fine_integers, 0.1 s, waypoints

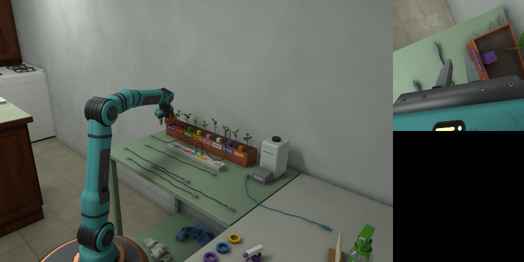R 698 395 117, 17 41 -89, 99 -6 16, 27. Base. Camera -296 -1232 816, 57 73 -37, 79 -61 1
69846,39545,11692,-20691,-20224,-6285,2678,0,0,0

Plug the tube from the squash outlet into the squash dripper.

70707,43161,11178,-21344,-18742,-7374,2678,64,-34,-1
